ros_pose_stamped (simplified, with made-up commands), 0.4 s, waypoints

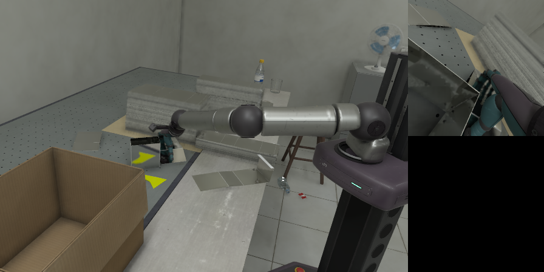R 438 -616 8, -1 -7 -100, -7 -99 7, 96, tips 15 -37 106, 21 130 107, 4 130 108, -13 132 104, -30 124 85. Camera 918 551 679, -45 -79 -42, -89 46 8
pose: {position: {x: 0.4384, y: -0.6159, z: 0.0081}, orientation: {x: 0.999, y: -0.036, z: -0.003, w: 0.037}}
gripper: {position: 0.0960}
thumb: {thumb_x: 0.0151, thumb_y: -0.0368, thumb_z: 0.1059}
index: {index_x: 0.0211, index_y: 0.1301, index_z: 0.1069}
middle: {middle_x: 0.0045, middle_y: 0.1300, middle_z: 0.1082}
ring: {ring_x: -0.0127, ring_y: 0.1320, ring_z: 0.1042}
little: {little_x: -0.0303, little_y: 0.1239, little_z: 0.0848}

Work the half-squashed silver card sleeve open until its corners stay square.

pose: {position: {x: 0.4385, y: -0.6128, z: 0.0106}, orientation: {x: 0.998, y: -0.036, z: -0.004, w: 0.052}}
thumb: {thumb_x: 0.0144, thumb_y: -0.0363, thumb_z: 0.1064}
index: {index_x: 0.0212, index_y: 0.1291, index_z: 0.1074}
middle: {middle_x: 0.0045, middle_y: 0.1251, middle_z: 0.1122}
ring: {ring_x: -0.0127, ring_y: 0.1257, ring_z: 0.1086}
little: {little_x: -0.0283, little_y: 0.1189, little_z: 0.0908}
